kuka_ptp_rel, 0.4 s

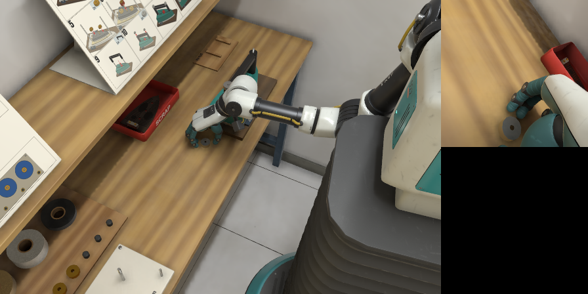R joints 9 5 82 19 -57 -24, 491 -231 16, 0 0 -100, 94 34 0, 43, tips 14 18 125, 24 76 125, 6 76 126, -10 40 66, -21 39 59. Torso joints 457. Base. Camera 231 534 1035, 16 -59 -79, -96 -28 1

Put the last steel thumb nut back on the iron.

GRIP(29.8)
SET_thumb({thumb_x 1.4, thumb_y 10.4, thumb_z -1.4})
SET_index({index_x 0.0, index_y -6.9, index_z -0.5})
SET_middle({middle_x 0.0, middle_y -8.0, middle_z -0.4})
